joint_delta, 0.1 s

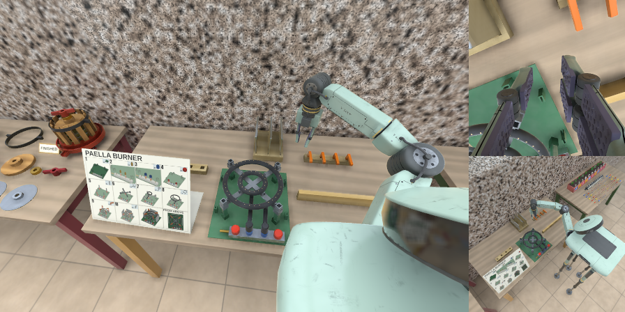R joints 38 107 -77 86 -74 104 73, 760 64 191, 0 -1 -100, -36 -93 1, 30. Torso joints 610. Base. Camera 64 232 785, 68 13 -72, 15 -99 -3

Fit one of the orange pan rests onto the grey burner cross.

R500499500499500500499500 B534468500
